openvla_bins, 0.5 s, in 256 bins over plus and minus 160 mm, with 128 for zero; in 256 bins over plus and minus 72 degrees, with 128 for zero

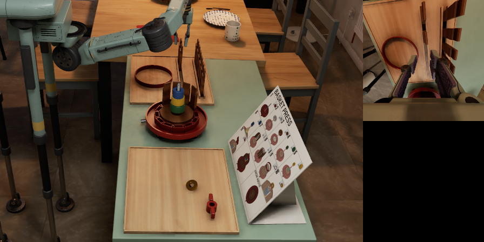R -2 -357 2191, -7 81 58, 100 8 1, 31. Base. Camera 1187, 7 -80 -59

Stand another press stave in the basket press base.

132 120 153 128 121 123 66 128 128 128
